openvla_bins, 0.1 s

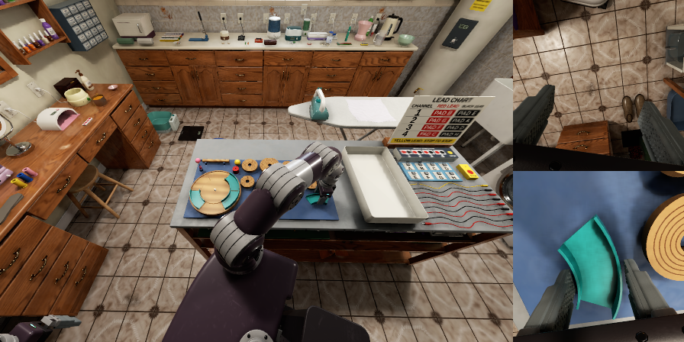R 318 131 925, 0 62 79, 1 -79 62, 56. L -509 443 456, 0 61 79, -36 74 -57, 94. Base. Head -69 52. Camera 852, 0 -61 -79

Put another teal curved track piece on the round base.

128 129 129 128 128 128 153 128 128 128 128 128 128 255 128 128 128 128 128
